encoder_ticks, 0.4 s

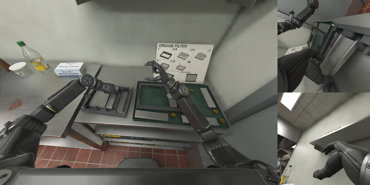R joints 19 27 -23 108 136 -24 -66, 521 -43 269, 31 94 -14, 42 0 91, 60, tips 13 3 105, 20 75 105, 6 76 105, -8 34 55, -18 33 50. L joints 43 48 -48 94 90 -62 -81, 539 181 64, 40 -7 -91, 17 99 0, 45, tips 13 -10 104, 20 -68 105, 5 -67 105, -8 -34 48, -18 -34 44. Torso joints 788. Base. Head 0 50. Camera 131 0 573, 63 0 -77, 0 -100 0
2262,2354,1790,3278,3599,1779,1302,60,13,3,105,20,75,105,6,76,105,-8,34,55,-18,33,50,2539,2594,1504,3115,3066,1342,1129,45,13,-10,104,20,-68,105,5,-67,105,-8,-34,48,-18,-34,44,788,0,0,2048,2048,2622

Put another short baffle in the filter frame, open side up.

2262,2354,1790,3278,3599,1778,1302,60,13,3,105,20,75,105,5,75,105,-8,34,55,-18,33,49,2527,2586,1497,3100,3059,1349,1116,30,14,-34,99,19,-56,104,5,-55,103,-8,-34,47,-18,-34,44,788,0,0,2048,2049,2622
